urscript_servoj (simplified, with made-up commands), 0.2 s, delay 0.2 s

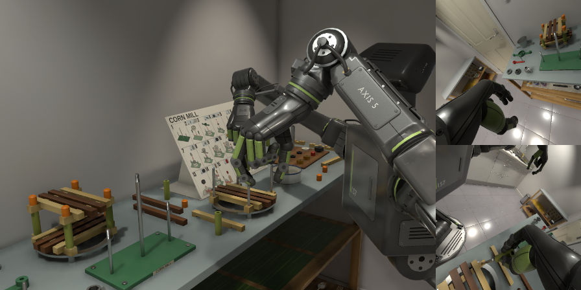R joints 113 68 -81 114 128 -80 -25, 353 -208 203, 0 0 -100, 20 98 0, 7, tips 16 35 124, 24 53 125, 6 61 126, -10 41 57, -22 41 52. L joints 126 62 -72 111 93 -109 52, 385 288 308, -1 1 -100, -100 -10 1, 33, tips 15 -23 125, 24 -71 125, 6 -71 125, -10 -40 66, -22 -39 59. Torso joints 261. Base. Camera 493 958 545, -5 -96 -26, -100 5 -2
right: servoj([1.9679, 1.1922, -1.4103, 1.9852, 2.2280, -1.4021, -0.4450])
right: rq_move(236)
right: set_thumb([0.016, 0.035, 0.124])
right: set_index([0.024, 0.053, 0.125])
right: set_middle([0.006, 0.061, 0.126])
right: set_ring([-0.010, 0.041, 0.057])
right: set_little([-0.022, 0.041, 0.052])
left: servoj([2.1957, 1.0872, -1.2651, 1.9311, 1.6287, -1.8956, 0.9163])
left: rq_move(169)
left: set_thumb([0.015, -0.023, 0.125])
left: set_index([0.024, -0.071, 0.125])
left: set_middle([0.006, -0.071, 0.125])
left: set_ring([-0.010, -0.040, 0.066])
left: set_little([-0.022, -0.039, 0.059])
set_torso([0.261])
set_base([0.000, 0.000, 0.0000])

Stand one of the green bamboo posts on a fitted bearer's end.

right: servoj([1.9552, 1.2092, -1.4090, 2.0070, 2.2385, -1.4069, -0.4626])
right: rq_move(255)
right: set_thumb([0.016, 0.044, 0.121])
right: set_index([0.023, 0.051, 0.124])
right: set_middle([0.006, 0.053, 0.122])
right: set_ring([-0.010, 0.042, 0.056])
right: set_little([-0.021, 0.041, 0.051])
left: rq_move(167)
left: set_thumb([0.015, -0.022, 0.125])
left: set_little([-0.021, -0.039, 0.059])
